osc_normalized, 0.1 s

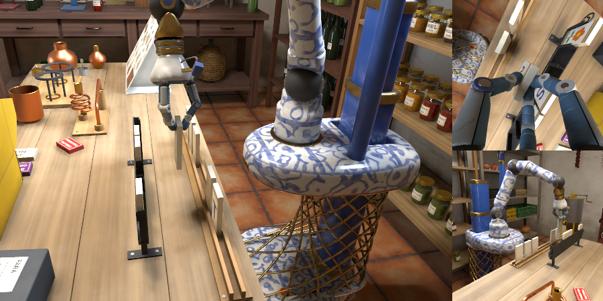R 450 215 222, -3 33 -94, 100 2 -2, 8, tips 0 -17 146, 7 6 144, -7 6 144. Base. Camera 518 970 577, -21 -85 -48, -98 21 5

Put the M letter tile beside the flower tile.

[0.088, 0.092, 0.085, -0.001, 0.013, 0.005, 1.00, 0.000, 0.008, -0.005, 0.000, 0.000, 0.000, 0.000, 0.000, 0.000, 0.000, 0.000, 0.000]
